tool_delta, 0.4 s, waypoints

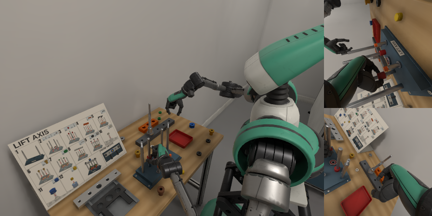R 70 533 839, 1 100 2, -98 0 22, 19, tips 15 23 124, 15 71 125, 7 43 74, -10 40 66, -21 39 60. L -48 648 622, -75 52 41, -48 0 -88, 8, tips 15 -31 124, 15 -64 125, 7 -45 63, -10 -43 56, -22 -41 51. Base. Camera 1498, 1 51 86, 100 -1 0

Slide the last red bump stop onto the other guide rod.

R500500500500500500499t500500500i500500500m500500500r500500500l500500500 L533500520500500500492t501491497i501510497m500500500r500500500l500500500 B500500500
